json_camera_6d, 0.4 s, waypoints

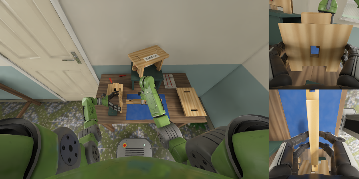R 78 96 765, 1 55 84, 1 83 -55, 17, tips 18 -17 145, 18 16 145, -18 17 145, -18 -17 145. L -127 91 779, 97 -4 22, 18 74 -65, 126, tips 18 87 137, 18 -83 139, -18 -83 139, -18 88 137. Base. Camera 833, 0 -55 -83
{"right": {"position": [0.078, 0.096, 0.765], "rotation": [1.000, -0.014, 0.001, 0.013, 0.835, -0.550], "gripper": 0.017, "thumb": [0.018, -0.017, 0.145], "index": [0.018, 0.016, 0.145], "middle": [-0.018, 0.017, 0.145], "ring": [-0.018, -0.017, 0.145]}, "left": {"position": [-0.127, 0.091, 0.779], "rotation": [0.136, -0.673, -0.727, 0.179, 0.738, -0.650], "gripper": 0.126, "thumb": [0.018, 0.087, 0.137], "index": [0.018, -0.083, 0.139], "middle": [-0.018, -0.083, 0.139], "ring": [-0.018, 0.088, 0.137]}, "base": [0.000, 0.000, 0.000]}

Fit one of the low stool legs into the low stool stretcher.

{"right": {"position": [0.077, 0.096, 0.766], "rotation": [1.000, -0.011, 0.009, 0.014, 0.835, -0.551], "gripper": 0.002, "thumb": [0.018, 0.008, 0.132], "index": [0.018, -0.020, 0.124], "middle": [-0.018, -0.020, 0.124], "ring": [-0.018, 0.020, 0.124]}, "left": {"position": [-0.109, 0.106, 0.776], "rotation": [0.007, -0.557, -0.830, 0.022, 0.830, -0.557], "gripper": 0.126, "thumb": [0.018, 0.055, 0.147], "index": [0.018, -0.031, 0.149], "middle": [-0.018, -0.031, 0.148], "ring": [-0.018, 0.034, 0.148]}, "base": [0.000, 0.000, 0.000]}
